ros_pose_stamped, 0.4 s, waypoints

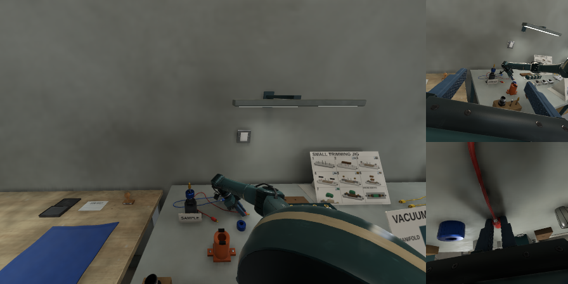R 335 -623 16, -58 -26 -77, 42 -91 -1, 15. L 383 111 400, 28 -96 -7, -96 -28 -3, 110. Base. Head -51 18. Camera 88 -72 592, 60 -74 -32, -78 -63 0
right_pose: {position: {x: 0.3354, y: -0.6227, z: 0.0162}, orientation: {x: 0.919, y: 0.202, z: -0.331, w: 0.069}}
right_gripper: {position: 0.0147}
left_pose: {position: {x: 0.3826, y: 0.1110, z: 0.3996}, orientation: {x: 0.578, y: -0.448, z: 0.551, w: 0.402}}
left_gripper: {position: 0.1100}
base: {forward: 0.0000, left: 0.0000, turn_left: 0.000}
head: {pan: -0.888, tilt: 0.321}

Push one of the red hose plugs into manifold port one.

right_pose: {position: {x: 0.3328, y: -0.6246, z: 0.0725}, orientation: {x: 0.920, y: 0.202, z: -0.327, w: 0.070}}
right_gripper: {position: 0.0003}
left_pose: {position: {x: 0.3827, y: 0.1109, z: 0.3987}, orientation: {x: 0.578, y: -0.448, z: 0.551, w: 0.402}}
base: {forward: -0.0002, left: 0.0000, turn_left: 0.000}
